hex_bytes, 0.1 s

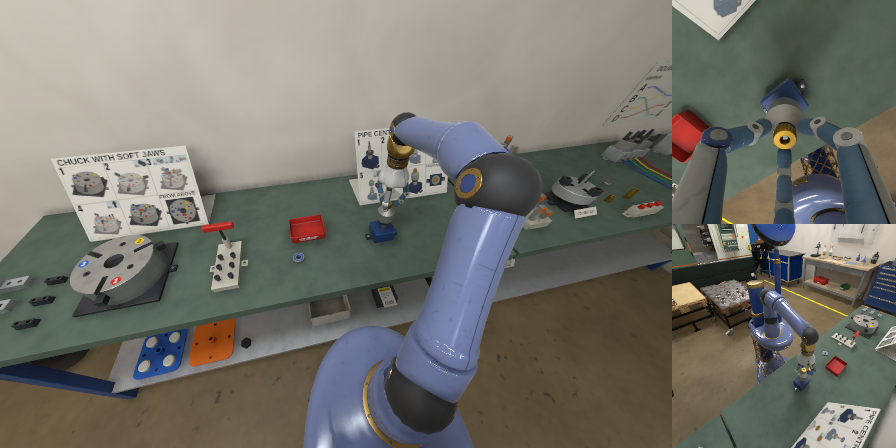R 174 500 561, 0 100 1, 58 1 -82, 34, tips 0 -25 147, 22 13 147, -21 13 146. Base. Head -5 47. Camera 667, 0 73 68, 100 0 0

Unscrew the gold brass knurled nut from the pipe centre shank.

800800800800800800D588008118007F17F880080D7FA800800800800800800
